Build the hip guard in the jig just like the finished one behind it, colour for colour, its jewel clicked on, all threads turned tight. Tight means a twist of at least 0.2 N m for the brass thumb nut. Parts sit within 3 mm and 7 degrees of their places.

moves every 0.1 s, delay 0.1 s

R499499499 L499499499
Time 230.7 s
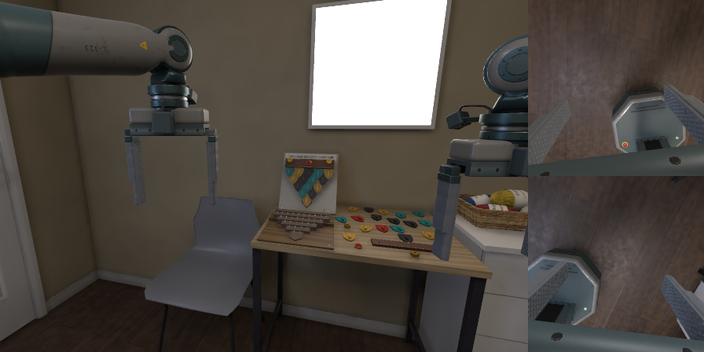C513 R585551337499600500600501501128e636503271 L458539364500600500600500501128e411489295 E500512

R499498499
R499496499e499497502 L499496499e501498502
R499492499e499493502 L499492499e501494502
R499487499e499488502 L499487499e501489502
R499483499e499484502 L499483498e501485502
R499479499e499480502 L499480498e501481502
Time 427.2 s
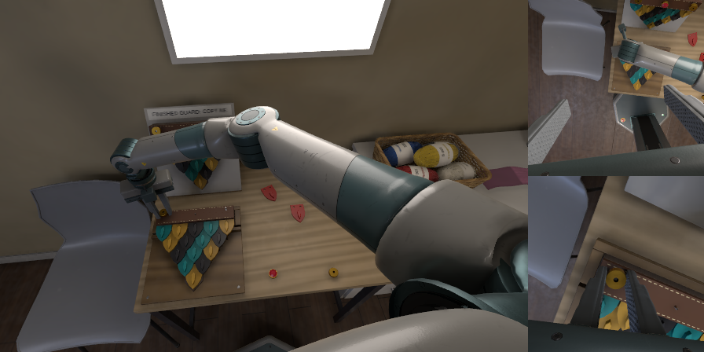C551 R419678354500600500596500528026e499582340 L410523341500600500593500538128e392473259 E479550

R502498499500571500500
R502498499500571500500
R501498499501571500500
R501498499501571500500
R501498499501571500500
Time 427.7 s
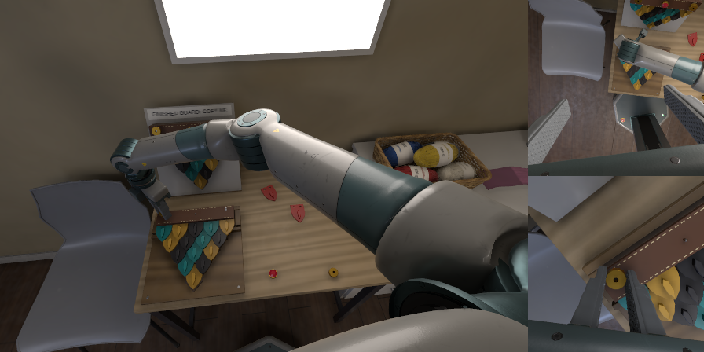C551 R419678354500600500574500432026e499584340 L410523341500600500593500538128e392473259 E479550

R501498499501571501500e500507498
R501498499501571501500
R502498499501571501500
R502498499501571500500
R502498499501571500500
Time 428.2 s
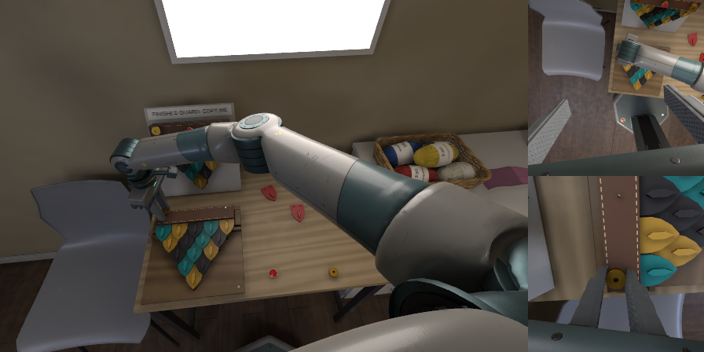C551 R419678354500600500481500402026e500585339 L410523341500600500593500538128e392473259 E479550

R501498499501571500500
R501498499501571500500
R501498499501571500500
R501498499501571500500
R502498499501571500500
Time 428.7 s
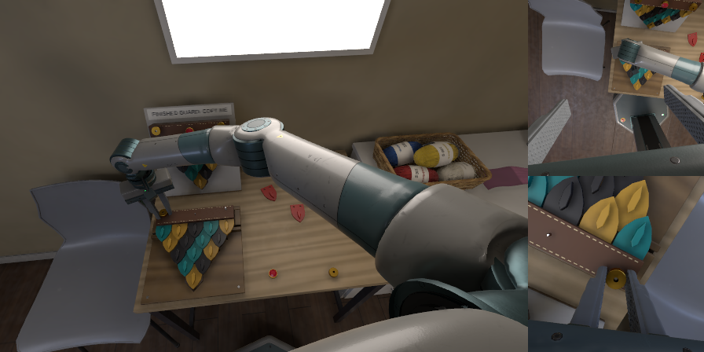C551 R419678354500600500406500465026e500588339 L410523341500600500593500538128e392473259 E479550

R502498499501571500500
R502498499500571500500
R502498499500571500500
R502498499500572500500
R501498499500572500500
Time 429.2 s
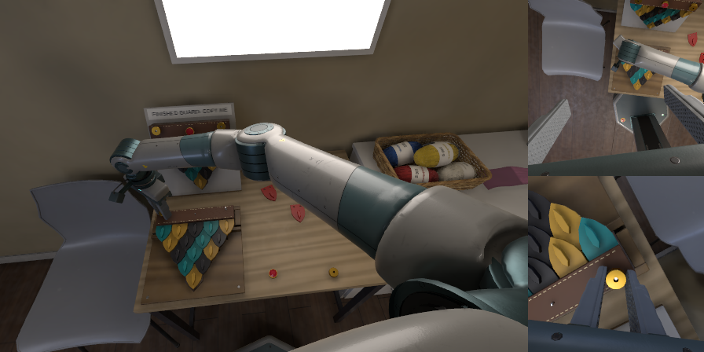C551 R419678354500600500421500562026e501590338 L410523341500600500593500538128e392473259 E479550

R501498499500568500510
R501498499500548500508
R502499499501522500500
R502500500500487500500
R502499500500458500500
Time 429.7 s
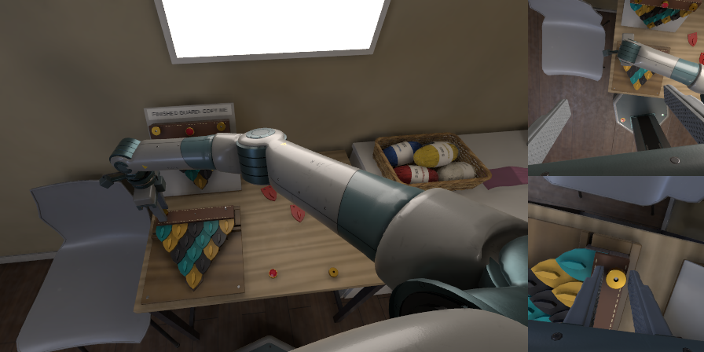C551 R419678354500600500480500598034e501592337 L410523341500600500593500538128e392473259 E479550

R502499500500440500500
R501498499500432500500
R501498499500430500500
R501498499500430500500
R502499499500430500500
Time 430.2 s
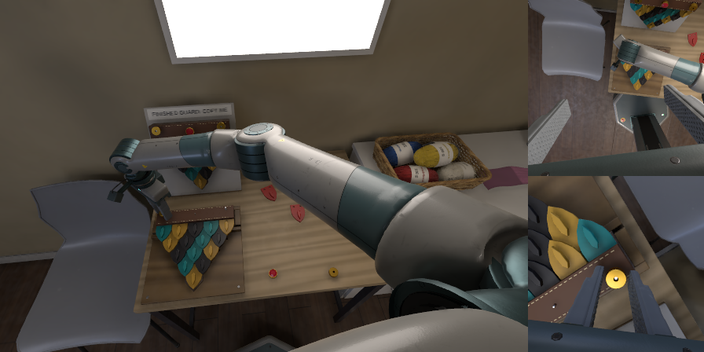C551 R419678354500600500413500549034e501590338 L410523341500600500593500538128e392473259 E479550

R501499499500430500500
R502499500500429500500
R502499499499429500500
R502499499499429500500
R501499499499430500500
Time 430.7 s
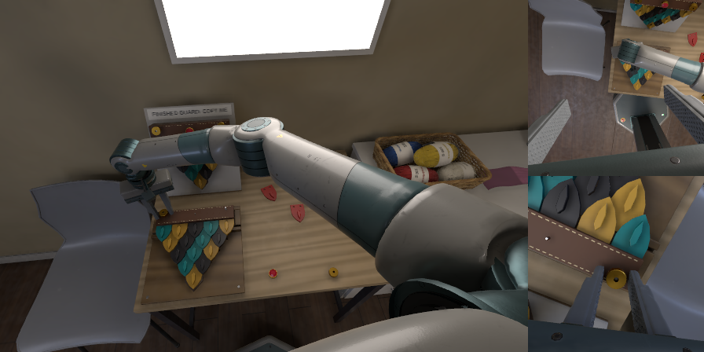C551 R419678354500600500413500451034e500587339 L410523341500600500593500538128e392473259 E479550

R501498500500430500500
R501498500500430500500
R501498499500429500500
R501499499500429500500
R501499499500429500500
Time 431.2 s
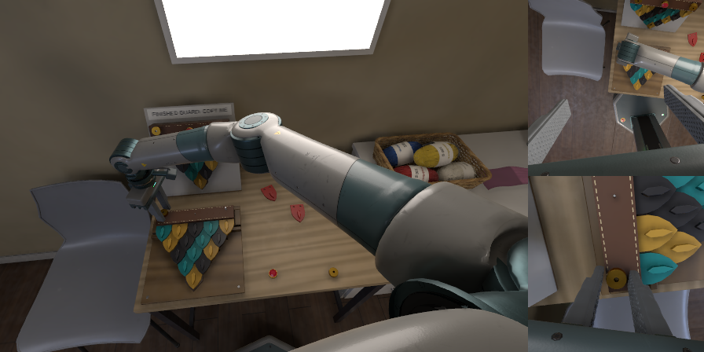C551 R419678354500600500495500400034e500585339 L410523341500600500593500538128e392473259 E479550

R502499499499430500500
R502498499499430500500
R502498499499430500500
R502499499500430500500
R501499499500429500500
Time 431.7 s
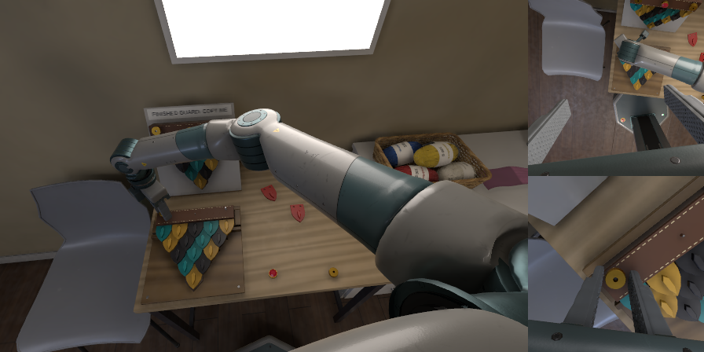C551 R419678354500600500582500443034e499584340 L410523341500600500593500538128e392473259 E479550

R501499500500429500500
R501498500500429500500
R502499499500430500500
R502499499500430500500
R502499499500430499500
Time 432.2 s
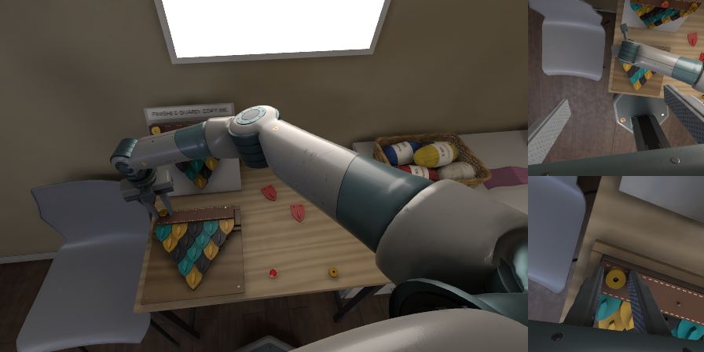C551 R419678354500600500592500540034e499582340 L410523341500600500593500538128e392473259 E479550

R501498500500433499500
R501498499500452500500
R501499499500474500500
hold
R501499499500497500466
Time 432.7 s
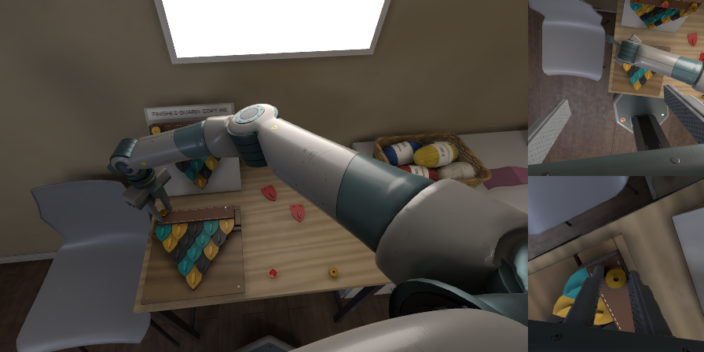C551 R419678354500600500543500590034e499581340 L410523341500600500593500538128e392473259 E479550

hold
hold
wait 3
R502498499500522500500
R502498499500544500500
R502498499500562500500
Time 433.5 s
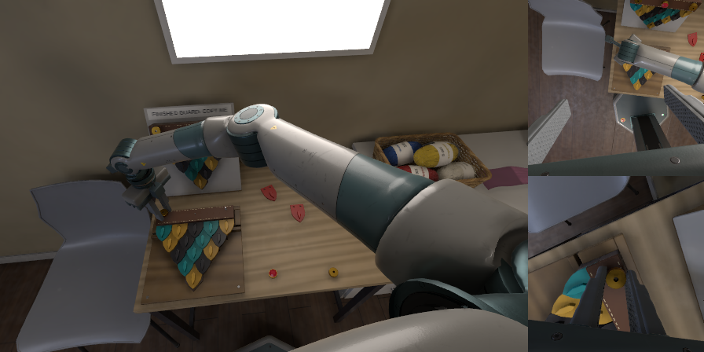C551 R419678354500600500546500589026e498581340 L410523341500600500593500538128e392473259 E479550

R502498499500567500500
R502498499501568500500
R502498499501568500500
R501498499501569500500
R501498499501569500500
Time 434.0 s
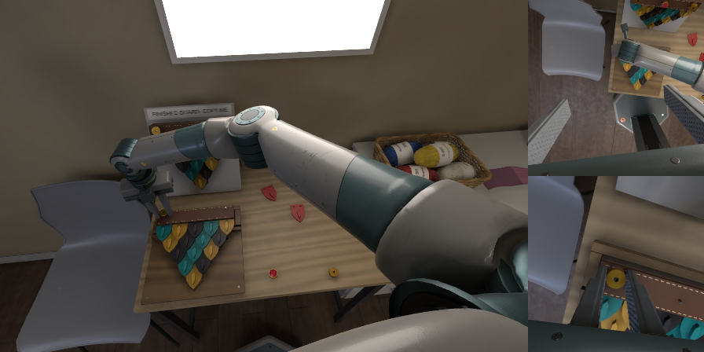C551 R419678354500600500599500517026e499582340 L410523341500600500593500538128e392473259 E479550

R501498499501569500500
R501498499501569501500
R502498499501569501500
R502498500501569501500
R502498500500568501500e501508498
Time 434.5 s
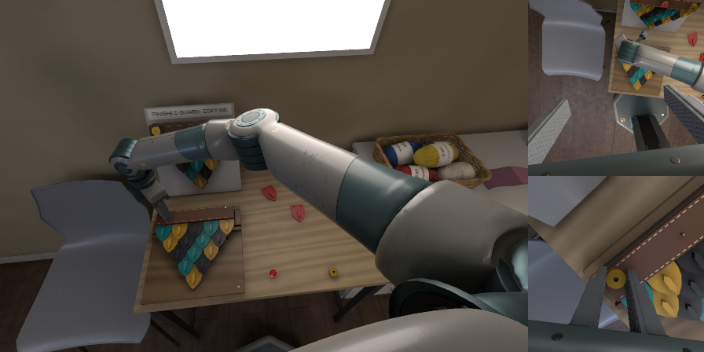C551 R419678354501600500568500427026e499583340 L410523341500600500593500538128e392473259 E479550

R502499499500568501500
R502499499501569501500
R501499499501569500500
R501498499501569500500
R501498499501569500500
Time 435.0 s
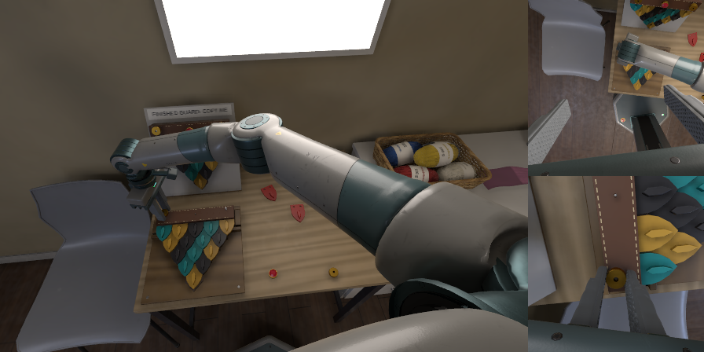C551 R419678354500600500476500403026e500586339 L410523341500600500593500538128e392473259 E479550

R501498499501569500500
R501498499501569500500
R501498499501568500500
R502498499501569500500
R502498499501569500500
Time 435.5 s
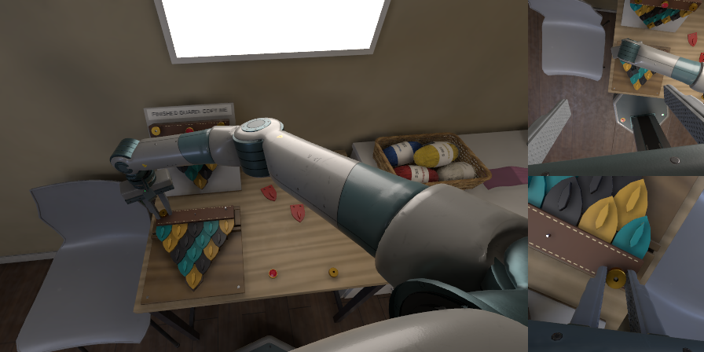C551 R419678354500600500406500466026e500588339 L410523341500600500593500538128e392473259 E479550

R502498499500569500500
R502499500500569500500
R502499500500566500500
R502499500501549500500
hold
